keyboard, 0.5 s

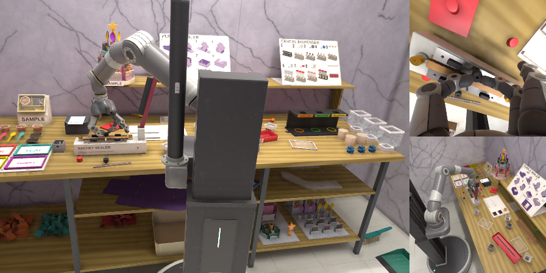R -443 646 1459, 7 100 5, 76 -8 64, 15, tips 0 -21 158, 30 94 177, 0 17 161, -30 95 176. Base. Camera 739, 3 40 92, 100 -7 0

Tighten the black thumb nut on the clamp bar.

> a1 f1 z7 thumb 0 -24 12 middle 0 34 22
